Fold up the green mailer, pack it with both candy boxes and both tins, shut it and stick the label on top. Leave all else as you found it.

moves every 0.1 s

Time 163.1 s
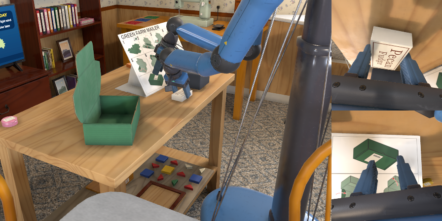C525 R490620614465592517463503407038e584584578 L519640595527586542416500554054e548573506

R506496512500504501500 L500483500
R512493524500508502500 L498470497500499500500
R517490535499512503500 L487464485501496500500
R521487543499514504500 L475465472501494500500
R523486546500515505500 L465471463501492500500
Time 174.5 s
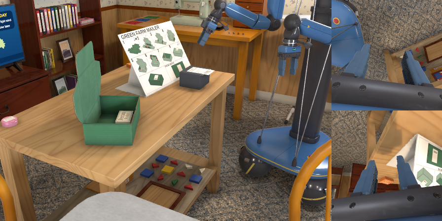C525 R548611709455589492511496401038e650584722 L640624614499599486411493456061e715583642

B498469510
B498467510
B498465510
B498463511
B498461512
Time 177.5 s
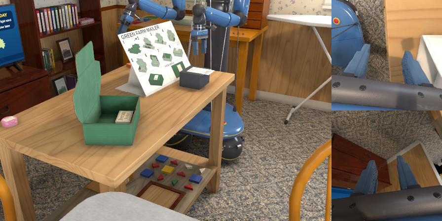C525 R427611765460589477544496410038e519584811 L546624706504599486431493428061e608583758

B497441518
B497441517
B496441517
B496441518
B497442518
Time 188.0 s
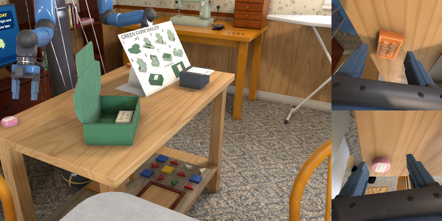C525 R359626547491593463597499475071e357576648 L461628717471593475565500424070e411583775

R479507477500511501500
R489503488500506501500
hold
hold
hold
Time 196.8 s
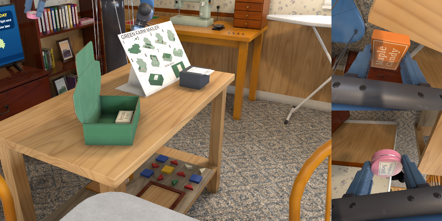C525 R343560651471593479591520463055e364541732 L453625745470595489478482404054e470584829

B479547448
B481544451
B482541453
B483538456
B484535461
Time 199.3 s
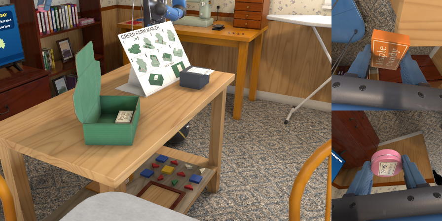C525 R339561706465593491571520432055e388541777 L476625753468595501444482419054e524584826

B504540484
B505543483
B505546482
B506548481
B506551480
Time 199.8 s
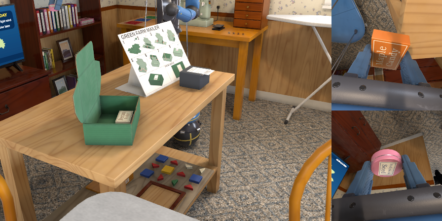C525 R353561709464593494566520427055e406541776 L493625746468595503439482423054e545584815

B506553479
B506556478
B506558477
B507560477
B507562476
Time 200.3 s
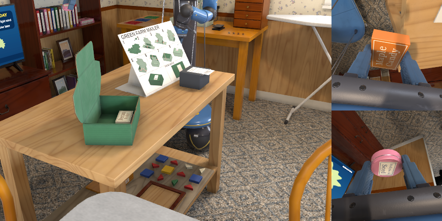C525 R371560710464593497559520422055e430541773 L514625735469595506432482428054e571584800

B508564475
B508565474
B508567473
B508568473
B508570473
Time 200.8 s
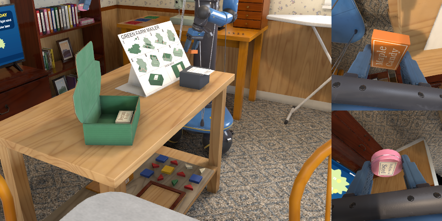C525 R392560710464593500551520416055e456541766 L537625721469595509426482436054e600584779

B508571472
B508572471
B509572471
B509574471
B509574471
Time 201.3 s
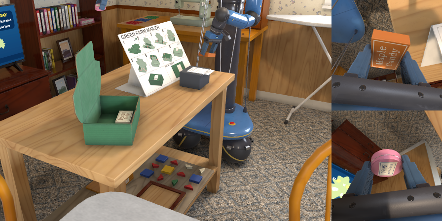C525 R415560708464593504541520411055e485541757 L560625702470595513419482444054e629584754

B509575471
B509575471
B509574471
B509574471
B509574471
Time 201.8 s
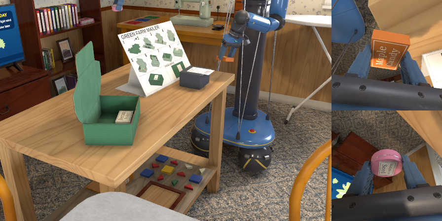C525 R438560702465593508531520407055e513541743 L581625680472595516413482454054e656584724

B508574470
B508574471
B509573471
B509572472
B509571472
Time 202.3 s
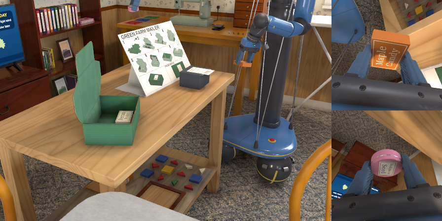C525 R460560695466593512520520404055e539541727 L600625657474595519409482464054e679584692

B508570473
B508569473
B508567473
B508566474
B507564475
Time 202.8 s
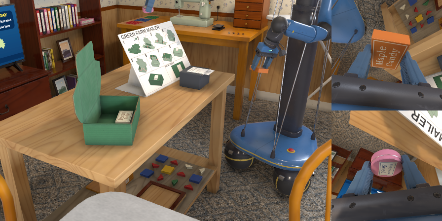C525 R479560686467593516510520403055e561541709 L614625634476595522405482473054e697584660

B507562476
B507560476
B507557477
B506555478
B506553479
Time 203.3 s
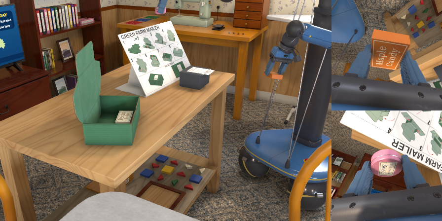C525 R495560677469593519502520402055e579541693 L625625613478595524403482482054e709584631

B505551480
B505549481
B505546482
B505543483
B504540484
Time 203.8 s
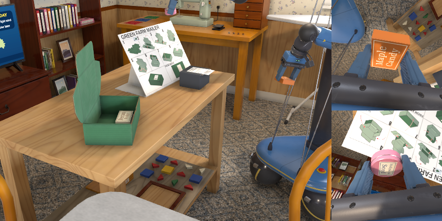C525 R507560668470593521495520402055e592541678 L632625595480595525402482489054e718584607

B504537485
B504534487
B503531488
B502528489
B502525490
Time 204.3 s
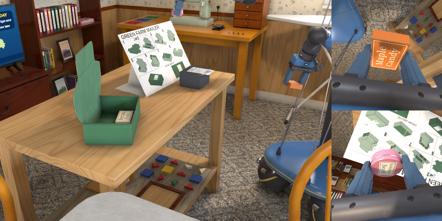C525 R515560662471593522490520403055e600541667 L636625583481595526402482494054e723584590

B502522492
B502518493
B502515494
B501512495
B501508497
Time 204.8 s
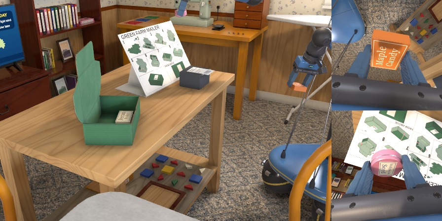C525 R518561659472593523488520403055e605541661 L638625577482595527402482496054e725584581

B500504498
hold
hold
hold
hold
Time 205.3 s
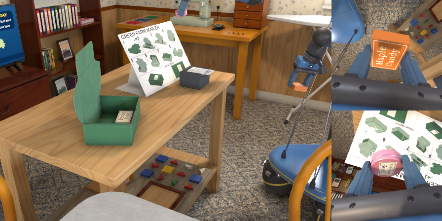C525 R518561659472593523488520403055e605541661 L638625577482595526402482496054e725584580

hold
hold
B501500500
B504502499
B509503498
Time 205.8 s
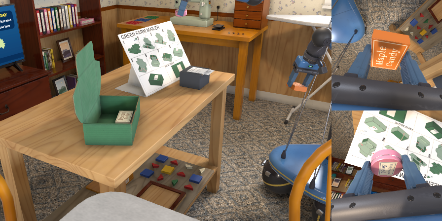C525 R518560659472593523487520403055e605541660 L637624576482595526402482496054e725584579

B514505497
B518506497
B521508496
B524509496
B526510495
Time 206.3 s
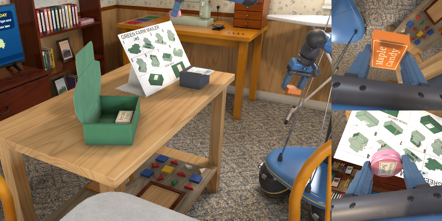C525 R510561653472593523486520403055e598541654 L628625569482595527402482498054e716584571

B529511494
B531512494
B533512494
B534512494
B535513493
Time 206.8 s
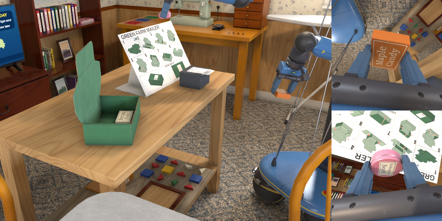C525 R497561644473593524484520403055e585541643 L613625557483595527402482500054e702584558

B534513493
B534513493
B533512494
B532512494
B530511494
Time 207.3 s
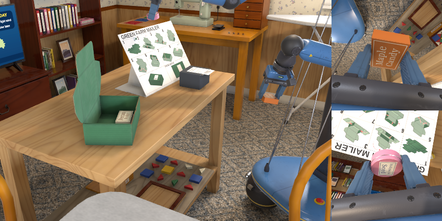C525 R484561635474593525481520404055e572541632 L598625545484595528402482503054e686584544

B528511494
B526509495
B523508496
B519507497
B514506497
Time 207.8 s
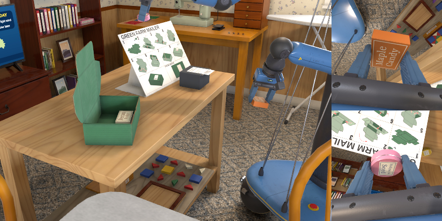C525 R474561629474593525480520404055e562541624 L587625538484595528402482504054e675584534

B510504498
B507503499
hold
hold
hold
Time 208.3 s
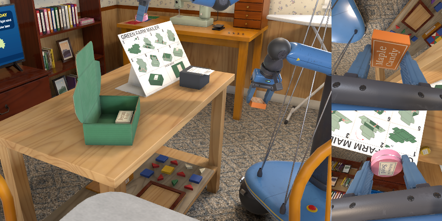C525 R473561628474593525479520404055e559541622 L585625536484595528402482504054e672584532

hold
hold
hold
hold
B502501500
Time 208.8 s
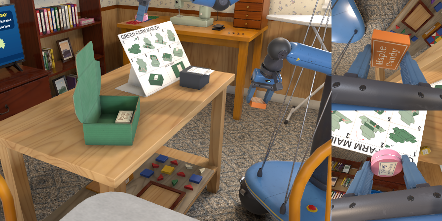C525 R473561628474593525479520404055e559541622 L585625536484595528402482504054e672584532

B505502499
B509504497
B513506496
B518508496
B521509496
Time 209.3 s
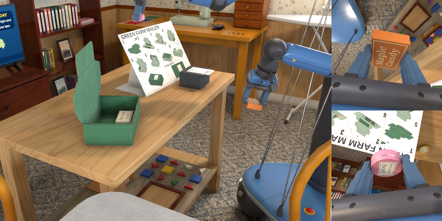C525 R468560625474593525478520404055e555541619 L579625532484595528402482506054e667584527

B524510495
B526512494
B529513493
B531514492
B533514492
